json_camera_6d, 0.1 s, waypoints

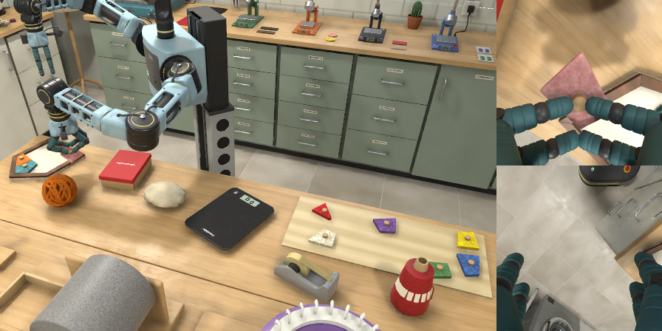R -765 -378 1615, 0 81 58, 44 52 -73, 112, tips 19 -66 131, 19 66 131, -19 66 131, -19 -66 131. L -578 -44 1399, -1 78 62, -93 21 -29, 9, tips 19 12 108, 19 -13 108, -19 -7 108, -19 6 108. Base. Camera 851, 0 -81 -58
{"right": {"position": [-0.765, -0.378, 1.615], "rotation": [0.896, -0.258, 0.361, 0.444, 0.523, -0.728], "gripper": 0.112, "thumb": [0.019, -0.066, 0.131], "index": [0.019, 0.066, 0.131], "middle": [-0.019, 0.066, 0.131], "ring": [-0.019, -0.066, 0.131]}, "left": {"position": [-0.578, -0.044, 1.399], "rotation": [0.362, 0.582, -0.728, -0.932, 0.214, -0.293], "gripper": 0.009, "thumb": [0.019, 0.012, 0.108], "index": [0.019, -0.013, 0.108], "middle": [-0.019, -0.007, 0.108], "ring": [-0.019, 0.006, 0.108]}, "base": [0.000, 0.000, 0.000]}

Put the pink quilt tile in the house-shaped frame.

{"right": {"position": [-0.766, -0.378, 1.616], "rotation": [0.896, -0.259, 0.361, 0.444, 0.523, -0.727], "gripper": 0.112, "thumb": [0.019, -0.066, 0.131], "index": [0.019, 0.066, 0.131], "middle": [-0.019, 0.066, 0.131], "ring": [-0.019, -0.066, 0.131]}, "left": {"position": [-0.649, -0.059, 1.432], "rotation": [0.374, 0.581, -0.723, -0.927, 0.221, -0.303], "gripper": 0.000, "thumb": [0.019, 0.010, 0.107], "index": [0.019, -0.009, 0.106], "middle": [-0.019, -0.006, 0.106], "ring": [-0.019, 0.005, 0.106]}, "base": [0.000, 0.000, 0.000]}
